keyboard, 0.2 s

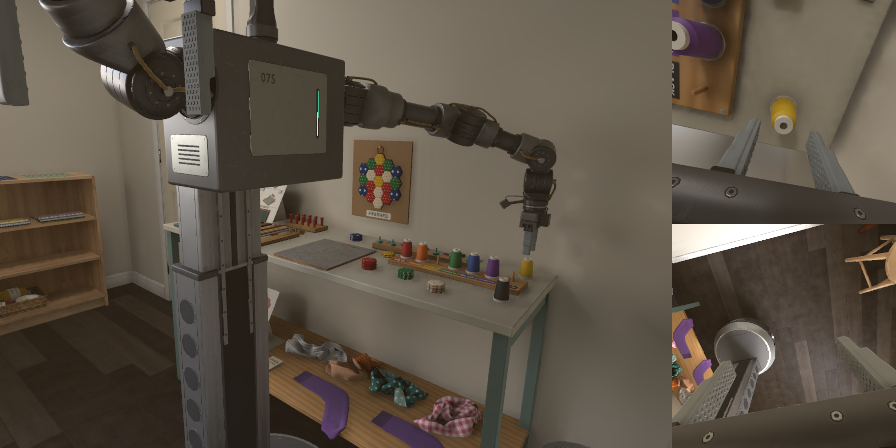R -148 -24 290, 0 100 0, -62 0 -79, 110. L 597 334 1196, 0 100 0, 62 0 78, 51. Base. Camera 1226, 0 22 98, 100 -2 0

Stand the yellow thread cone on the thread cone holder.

L> a1 f21 w1
